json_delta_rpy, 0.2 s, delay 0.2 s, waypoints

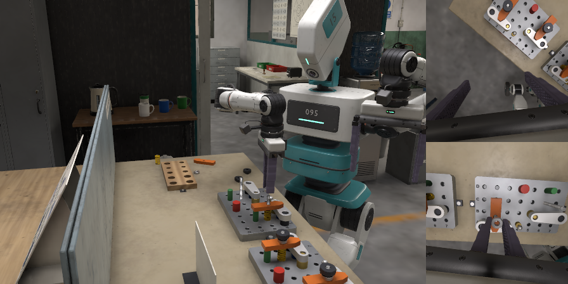R 484 33 986, -1 -1 -100, -68 -74 1, 25. L 499 360 1126, 0 0 -100, 17 -99 0, 128. Base. Camera 1433 597 1476, -73 -61 -30, -64 77 0

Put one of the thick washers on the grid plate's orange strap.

{"right": {"position": {"x": 1.3, "y": 3.2, "z": -1.6}, "rotation": {"roll": 0.7, "pitch": -0.5, "yaw": -0.1}, "grip": 0.00}, "left": {"position": {"x": 0.1, "y": -0.6, "z": 0.3}}, "base": {"forward": 0.0, "left": -0.1, "turn_left": 0.0}}
